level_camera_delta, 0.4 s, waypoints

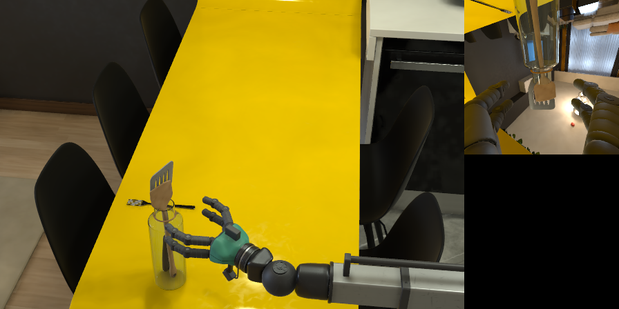R -106 1061 1189, -77 -8 63, -63 -4 -77, 103, tips 18 -60 147, 18 60 146, -18 60 147, -18 -59 147. Camera 1292, -1 60 80, 100 1 0

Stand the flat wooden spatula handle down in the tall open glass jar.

R543500467t500500500i500500500m500500500r500500500
